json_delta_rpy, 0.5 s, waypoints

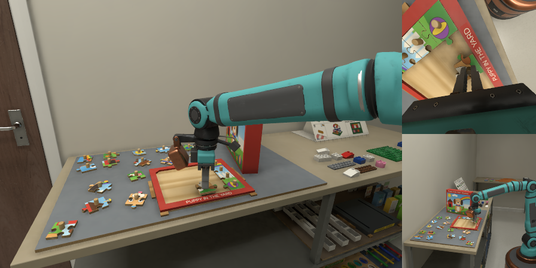R 513 412 47, 0 0 -100, -100 0 0, 10. Camera -70 429 400, 95 0 -31, 0 -100 1

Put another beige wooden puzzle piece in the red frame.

{"arm": {"position": {"x": -0.2, "y": 0.9, "z": -11.1}, "grip": 0.00}}
